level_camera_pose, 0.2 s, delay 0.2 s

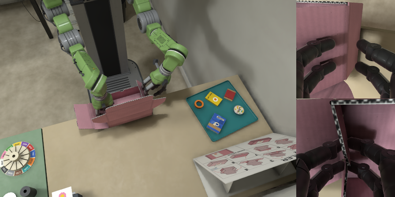R -197 1015 482, 2 100 -5, 94 0 33, 0, tips 18 -5 145, 18 9 145, -18 6 145, -18 -8 145. L 18 940 558, -40 91 -14, 86 42 30, 28, tips 19 22 146, 18 -22 147, -18 -22 146, -18 22 146. Base. Camera 1826, 1 88 48, 100 -1 0
R451754371502600495594500533000t500500500i500500500m500500500r500500500 L505735389460591486586542530028t500500500i500500500m500500500r500500500 B500500500

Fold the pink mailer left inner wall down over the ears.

Rt500511495i500487495m500488494r500513494 L502744388475596491591527532030i500499500r500501500
